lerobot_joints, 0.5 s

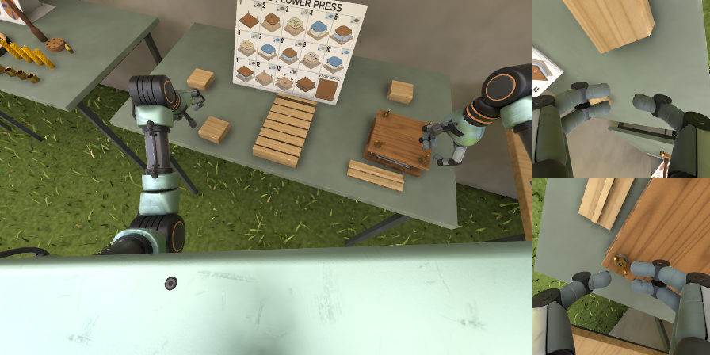R joints 9 59 102 61 -105 1, 436 -484 96, 0 0 -100, 99 16 0, 21, tips 0 -20 130, 12 18 130, -12 19 131. L joints 21 -1 101 0 -87 -55, 634 231 86, 58 -1 -82, -47 82 -34, 24, tips 0 22 129, 12 -20 131, -12 -20 130. Torso joints 672. Base. Camera 116 -3 613, 45 -1 -89, -3 -100 0
{"right_j1.pos": 9.1, "right_j2.pos": 59.3, "right_j3.pos": 102.0, "right_j4.pos": 61.2, "right_j5.pos": -104.9, "right_j6.pos": 1.1, "right_grip.pos": 17, "right_thumb_x.pos": 0.0, "right_thumb_y.pos": -20.0, "right_thumb_z.pos": 129.6, "right_index_x.pos": 11.5, "right_index_y.pos": 18.1, "right_index_z.pos": 130.0, "right_middle_x.pos": -11.5, "right_middle_y.pos": 19.1, "right_middle_z.pos": 130.7, "left_j1.pos": 21.4, "left_j2.pos": -0.9, "left_j3.pos": 101.2, "left_j4.pos": -0.5, "left_j5.pos": -87.3, "left_j6.pos": -54.9, "left_grip.pos": 19, "left_thumb_x.pos": 0.0, "left_thumb_y.pos": 21.5, "left_thumb_z.pos": 129.3, "left_index_x.pos": 11.5, "left_index_y.pos": -19.9, "left_index_z.pos": 130.6, "left_middle_x.pos": -11.5, "left_middle_y.pos": -19.6, "left_middle_z.pos": 130.5, "t1.pos": 671.8, "forward.pos": 0.0, "left.pos": 0.0, "turn_left.pos": 0.0}

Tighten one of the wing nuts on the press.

{"right_j1.pos": 27.8, "right_j2.pos": 45.8, "right_j3.pos": 83.6, "right_j4.pos": 43.7, "right_j5.pos": -113.1, "right_j6.pos": -41.0, "right_grip.pos": 17, "right_thumb_x.pos": 0.0, "right_thumb_y.pos": -20.3, "right_thumb_z.pos": 129.4, "right_index_x.pos": 11.5, "right_index_y.pos": 18.5, "right_index_z.pos": 130.2, "right_middle_x.pos": -11.5, "right_middle_y.pos": 18.4, "right_middle_z.pos": 130.8, "left_j1.pos": 21.4, "left_j2.pos": -0.8, "left_j3.pos": 101.2, "left_j4.pos": -0.5, "left_j5.pos": -87.3, "left_j6.pos": -54.9, "left_grip.pos": 20, "left_thumb_x.pos": 0.0, "left_thumb_y.pos": 21.5, "left_thumb_z.pos": 129.3, "left_index_x.pos": 11.5, "left_index_y.pos": -20.0, "left_index_z.pos": 130.6, "left_middle_x.pos": -11.5, "left_middle_y.pos": -19.9, "left_middle_z.pos": 130.6, "t1.pos": 671.9, "forward.pos": 0.0, "left.pos": 0.1, "turn_left.pos": 0.0}
